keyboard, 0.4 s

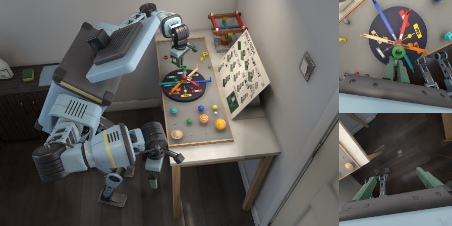R -67 978 539, 0 100 0, -18 0 -98, 110. L 29 1141 1279, -1 100 0, -61 0 -79, 11. Base. Camera 1299, -2 77 63, 100 3 0

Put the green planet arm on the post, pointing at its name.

L> f2 s2 e1 x4
